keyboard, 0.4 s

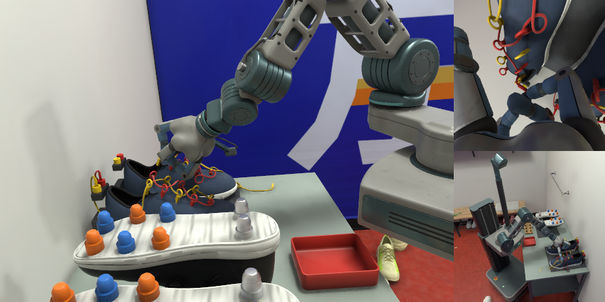R -171 295 774, -71 58 40, -54 -7 -84, 83, tips 0 -126 136, 7 0 130, 0 -24 98, -8 0 130. Base. Camera 433, -2 34 94, 100 7 0

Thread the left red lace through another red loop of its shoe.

> d49 r72 s17 k5 q4 l9
